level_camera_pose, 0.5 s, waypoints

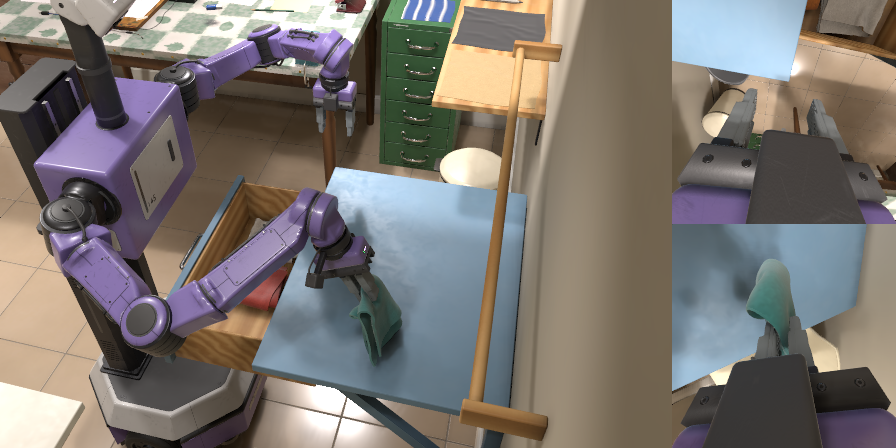R 29 944 786, 43 89 -11, 86 -45 -23, 15. L -29 934 1306, 0 100 0, -97 0 26, 61. Base. Camera 1865, -2 70 72, 100 3 0
R507736447543589489586455477015 L493733577500600500403500526061 B500500500

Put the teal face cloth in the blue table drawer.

R470731464532594491591467476010
